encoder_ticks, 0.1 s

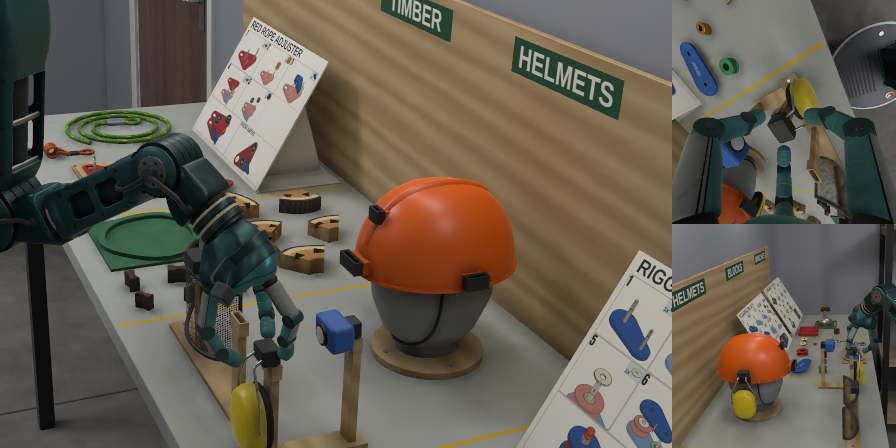R joints 44 -14 135 -4 -69 -164, 315 -209 165, 25 -7 -97, -53 83 -19, 53, tips 0 -34 153, 31 18 152, -31 18 152. Torso joints 825. Base. Camera -31 -1284 806, 34 85 -39, 93 -35 5
2545,1891,3584,2006,1259,184,53,0,-34,153,31,18,152,-31,18,152,825,0,0,2048

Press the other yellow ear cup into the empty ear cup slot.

2545,1885,3571,2005,1279,186,33,0,-22,153,21,12,152,-21,12,152,825,0,0,2048
